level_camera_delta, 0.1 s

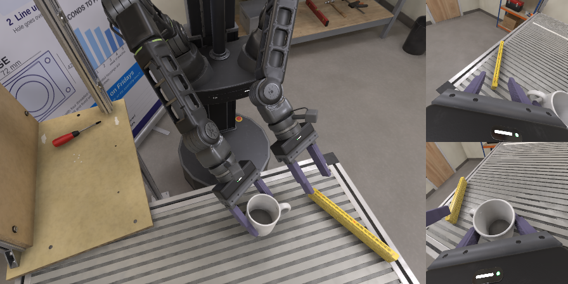R 94 632 209, 55 66 -51, -68 0 -74, 78. L 236 599 293, 51 64 -57, -75 0 -66, 60. Camera 1581, -4 82 58, 100 5 0

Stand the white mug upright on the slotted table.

R500500500500500500516 L503504497
